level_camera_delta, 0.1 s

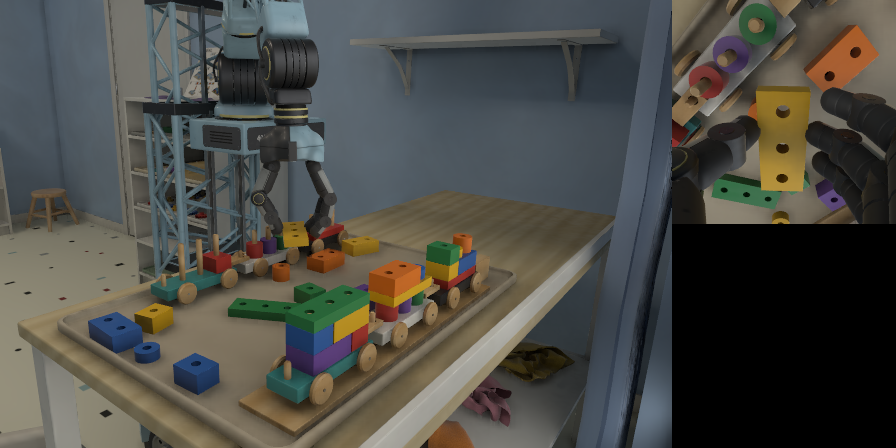R -71 244 915, 3 100 0, 99 -3 10, 37, tips 0 -32 177, 30 38 178, 0 28 178, -30 38 178. Base. Camera 357, 1 26 97, 100 -2 0

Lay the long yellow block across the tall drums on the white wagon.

R482490526501543501485t500508498i500500500m500485496r500500500 B500500500
